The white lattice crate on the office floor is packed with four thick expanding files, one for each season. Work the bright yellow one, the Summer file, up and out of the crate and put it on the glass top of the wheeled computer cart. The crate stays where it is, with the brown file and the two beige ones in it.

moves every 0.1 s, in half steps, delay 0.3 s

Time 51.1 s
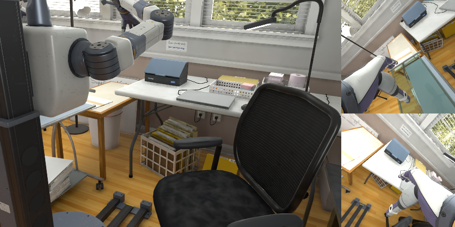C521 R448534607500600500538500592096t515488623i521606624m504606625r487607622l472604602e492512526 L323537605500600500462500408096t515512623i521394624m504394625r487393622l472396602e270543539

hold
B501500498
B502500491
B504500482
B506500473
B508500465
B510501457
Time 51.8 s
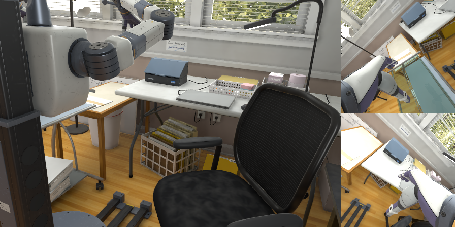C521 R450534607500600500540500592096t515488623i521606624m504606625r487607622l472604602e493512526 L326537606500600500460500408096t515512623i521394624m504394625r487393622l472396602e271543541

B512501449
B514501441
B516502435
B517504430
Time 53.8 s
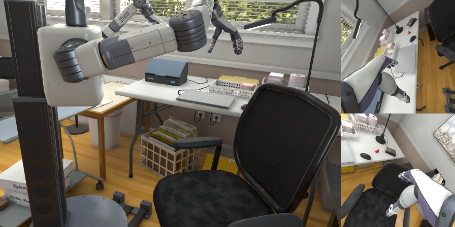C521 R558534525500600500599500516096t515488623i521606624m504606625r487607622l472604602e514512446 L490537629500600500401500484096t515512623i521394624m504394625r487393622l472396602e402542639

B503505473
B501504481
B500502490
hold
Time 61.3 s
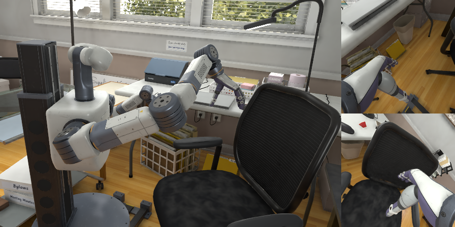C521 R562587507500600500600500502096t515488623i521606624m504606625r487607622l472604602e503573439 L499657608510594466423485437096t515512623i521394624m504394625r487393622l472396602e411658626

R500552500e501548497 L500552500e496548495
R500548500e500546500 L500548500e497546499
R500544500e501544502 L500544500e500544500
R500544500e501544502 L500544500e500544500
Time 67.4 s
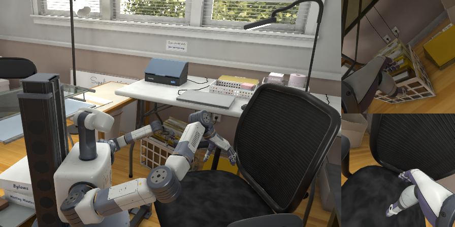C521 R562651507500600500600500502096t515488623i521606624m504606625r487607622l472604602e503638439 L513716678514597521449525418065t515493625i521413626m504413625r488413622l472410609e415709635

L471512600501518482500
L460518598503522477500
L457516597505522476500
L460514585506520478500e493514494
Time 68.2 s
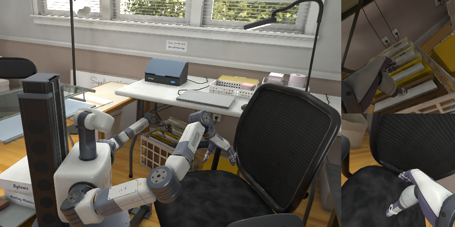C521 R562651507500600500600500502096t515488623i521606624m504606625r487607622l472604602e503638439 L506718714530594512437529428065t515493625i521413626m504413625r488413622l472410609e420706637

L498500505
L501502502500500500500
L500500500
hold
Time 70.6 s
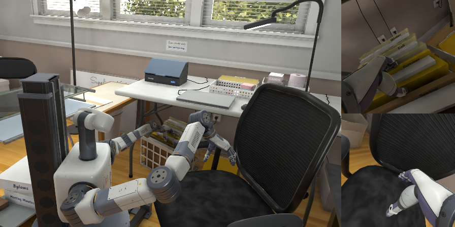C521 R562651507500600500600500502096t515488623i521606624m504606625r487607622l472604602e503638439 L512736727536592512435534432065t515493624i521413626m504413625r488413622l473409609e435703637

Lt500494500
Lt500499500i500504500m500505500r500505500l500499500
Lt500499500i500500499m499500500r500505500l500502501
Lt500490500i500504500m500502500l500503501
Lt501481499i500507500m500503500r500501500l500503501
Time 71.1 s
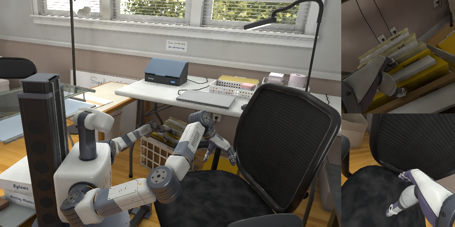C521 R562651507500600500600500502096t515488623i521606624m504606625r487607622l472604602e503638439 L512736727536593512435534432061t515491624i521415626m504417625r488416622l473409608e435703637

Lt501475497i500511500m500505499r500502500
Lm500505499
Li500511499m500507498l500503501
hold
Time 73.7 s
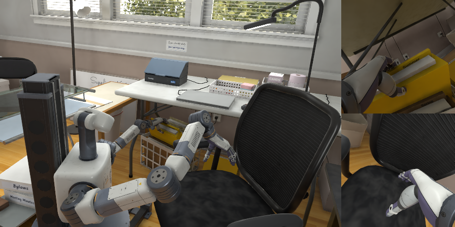C521 R562651507500600500600500502096t515488623i521606624m504606625r487607622l472604602e503638439 L502704707558572537450568447057t514490624i521418625m504419625r487418621l473410609e409722626

L489494485509500492500
L492494492506500493500t502476497
L496496495
hold
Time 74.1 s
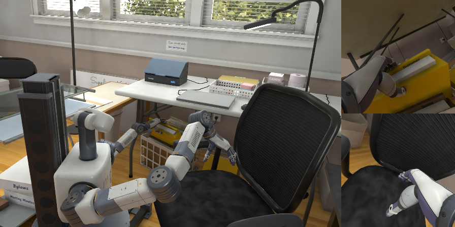C521 R562651507500600500600500502096t515488623i521606624m504606625r487607622l472604602e503638439 L499703703563565543455576453057t514490624i521418625m504419625r487418621l473410609e406728621

hold
hold
L496498495503500497500
L492498491506500493500t503476497i499509500l498499500
L487498486509500490500
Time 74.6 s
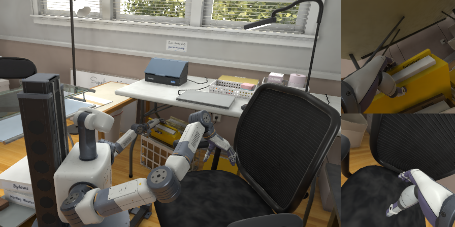C521 R562651507500600500600500502096t515488623i521606624m504606625r487607622l472604602e503638439 L498703702564563544456577454057t514490624i521418625m504419625r487418621l473410609e405729620

L486498482510500489500
L485498480512500488500
L485498480512498488500
L486500482510498489500r501503500l501501500
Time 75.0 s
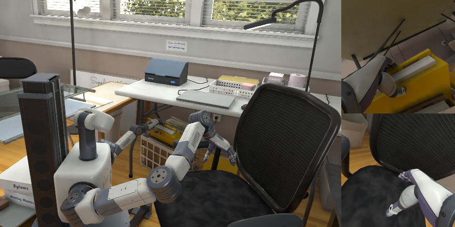C521 R562651507500600500600500502096t515488623i521606624m504606625r487607622l472604602e503638439 L497703701566559546458580457057t514490624i521418626m504419625r487418621l472409609e404731618

L488500481511498491500
L491498480510498493500
L494492476512496497500l500502501
L498488475511492500500
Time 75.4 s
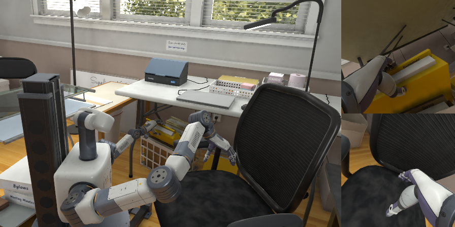C521 R562651507500600500600500502096t515488623i521606624m504606625r487607622l472604602e503638439 L494703698569552550464585462057t514490624i521418626m504419625r488418621l472410609e400734613

L501486473512490502500
L503486472510490502500t503475497m500505499l501500500
L503486472511492504500
L504486474511490504500
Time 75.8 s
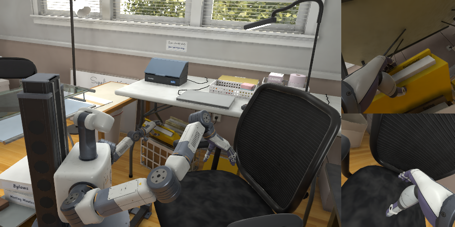C521 R562651507500600500600500502096t515488623i521606624m504606625r487607622l472604602e503638439 L493702694568548556465588467057t515490624i521418626m504419625r488418622l472411609e401738608

L502488475511490504500
L503488477510492502500
L501490482507494501500
L502492488504496500500
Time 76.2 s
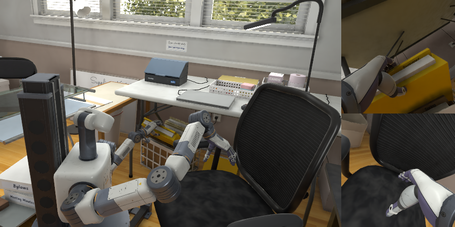C521 R562651507500600500600500502096t515488623i521606624m504606625r487607622l472604602e503638439 L494700689562547563464588470057t515490624i520418626m504419625r488418622l473410609e407744603

L500494496504498498500
hold
hold
hold
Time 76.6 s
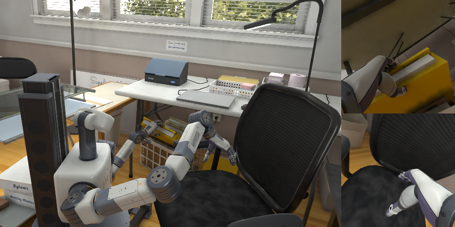C521 R562651507500600500600500502096t515488623i521606624m504606625r487607622l472604602e503638439 L494699686559546566463589471057t516490624i520418626m504419625r488419622l473410609e412747600

hold
L498494494503500501500
L496490491503498503500
L491480484504496505500
L489472479506496504500t500476496i501510499
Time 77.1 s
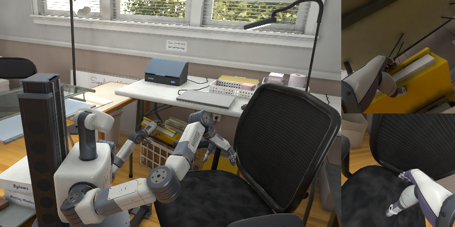C521 R562651507500600500600500502096t515488623i521606624m504606625r487607622l472604602e503638439 L494699686559545567464589472057t516490624i520418626m504419625r488419622l473410609e412747600

L487468475506496504500
L487468471506496504500
L488466468t498476496r500502500
L489464465503498501500
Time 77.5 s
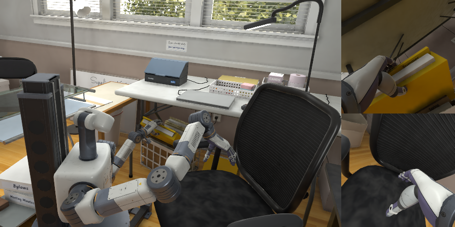C521 R562651507500600500600500502096t515488623i521606624m504606625r487607622l472604602e503638439 L493696684557546568461588473057t517490625i520418626m504419625r488419622l473410609e412748599

L489460465
L487456464501500502500
L485452465t497476496
L485448465496502502500
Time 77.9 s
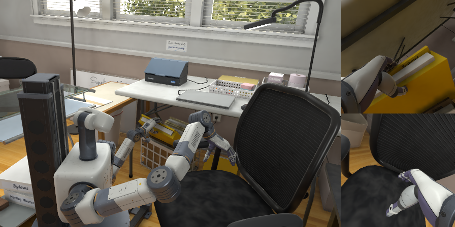C521 R562651507500600500600500502096t515488623i521606624m504606625r487607622l472604602e503638439 L490690678554546570460588473057t517490624i521418625m504419625r488419622l473410609e414748598

L485444465494502502500
L484442463491502504500
L485444456485504505500
L491446449478506505500
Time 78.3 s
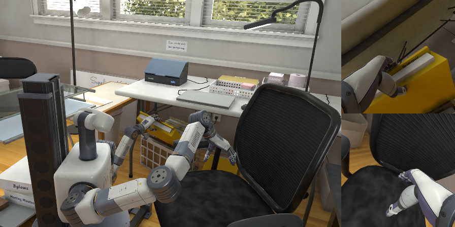C521 R562651507500600500600500502096t515488623i521606624m504606625r487607622l472604602e503638439 L488682672554548570459587472057t517490624i521418625m504419625r488419622l473411609e415747601

L503454442475508507500
L513464440474508509500
L526476439473508514500
L537484438474508516500
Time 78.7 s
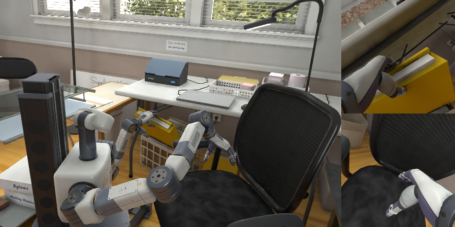C521 R562651507500600500600500502096t515488623i521606624m504606625r487607622l472604602e503638439 L485672664554557563456582464057t516490624i521418625m504419625r488418622l473411609e418740611

L542488440477506517500
L544490442475506517500
L544490442475506517500
L544490442475506517500
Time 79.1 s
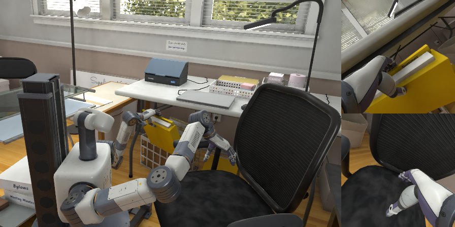C521 R562651507500600500600500502096t515488623i521606624m504606625r487607622l472604602e503638439 L490668652551572548447570452057t515490624i521418625m504418625r488418622l473411609e423727624

L544490440475506517500
L542490440475506517500
L538486442476504515500
L533478444480502513500
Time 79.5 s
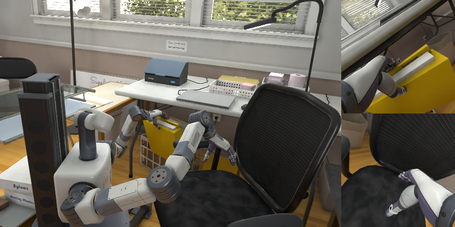C521 R562651507500600500600500502096t515488623i521606624m504606625r487607622l472604602e503638439 L498667640543584532438553443057t515490624i521418625m504418625r488418622l473411609e427711635

L519458448484494509500
L505438452491486504500
L493422453496480500500
L487418455499478498500
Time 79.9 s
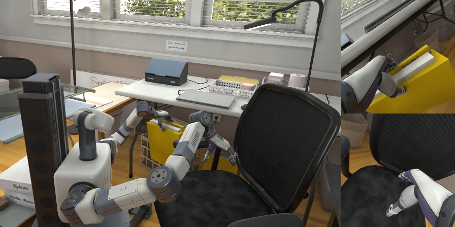C521 R562651507500600500600500502096t515488623i521606624m504606625r487607622l472604602e503638439 L505666628534593517431536437056t514489624i521418625m504418625r488417622l473411609e429691641

L485416456500476500500e480348474
L486418458502478499500e483360461
L489434464500482500500e481386460
L492452475499488498500e476416465
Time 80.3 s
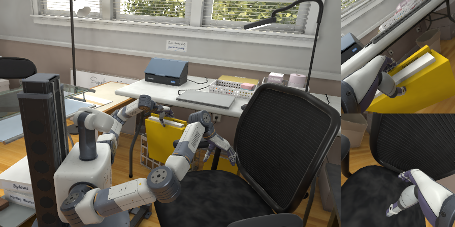C521 R562651507500600500600500502096t515488623i521606624m504606625r487607622l472604602e503638439 L505653619530594516438532428056t514489624i521418625m504418625r488417622l473411609e424660642

L496474486t502478497m500506499e484454479
L498488496e492482491
hold
hold
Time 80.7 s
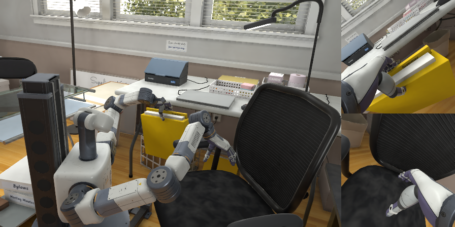C521 R562651507500600500600500502096t515488623i521606624m504606625r487607622l472604602e503638439 L503641612528594519448532421056t514489624i521418625m504418625r488417622l473411609e421638635

hold
L499490498502498499500
L498482496e490476487
L499468492504498498500e481458476
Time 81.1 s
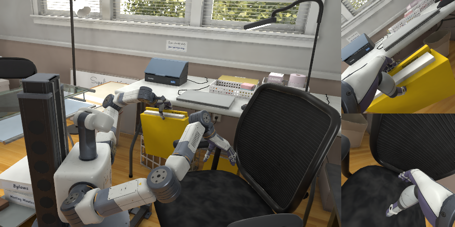C521 R562651507500600500600500502096t515488623i521606624m504606625r487607622l472604602e503638439 L503640612528594519448532421056t515489624i521418625m504418625r488418622l473411609e419636634

L497456488504496498500e477446466
L498440486506494498500e483440460
L498430481506494498500e491442458
L498424481505494496500e495446459
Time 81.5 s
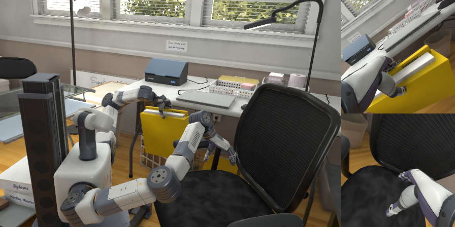C521 R562651507500600500600500502096t515488623i521606624m504606625r487607622l472604602e503638439 L503637611528594520449533420056t515489624i521418625m504418625r488418622l473411609e418632632

L496422480505494496500
L497420482507494495500
L498420479507494497500
L498424481507494497500
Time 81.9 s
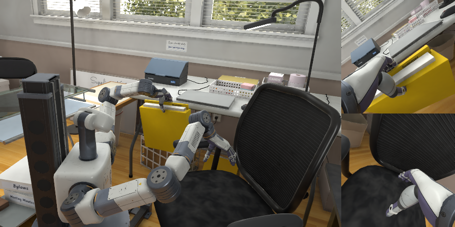C521 R562651507500600500600500502096t515488623i521606624m504606625r487607622l472604602e503638439 L503625608529593524453536419056t515489624i521418625m504418625r488418622l473411609e416621624

L498426481507494497500
L497434484507496495500
L498446486505496496500
L498462490
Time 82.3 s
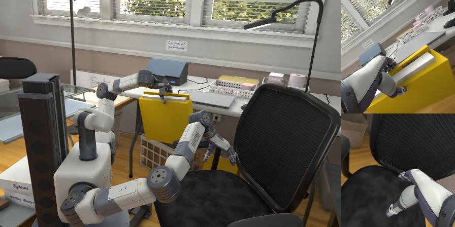C521 R562651507500600500600500502096t515488623i521606624m504606625r487607622l472604602e503638439 L502611605530591529457539419056t515489624i521418625m504418625r488418622l473411609e416611615

L499474494
L498486496
L499492498
hold
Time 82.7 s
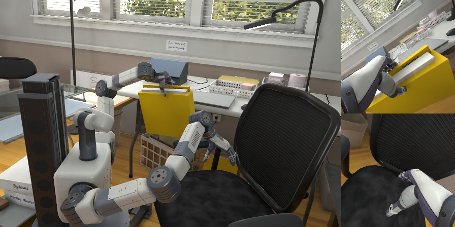C521 R562651507500600500600500502096t515488623i521606624m504606625r487607622l472604602e503638439 L502600602531590532460543419056t515489624i521418625m504418625r488418622l473411609e416606609

L500496500502500499500t502477497i499509499
hold
R500498500 L499496498
R500492500e500492500 L499490498e502490499
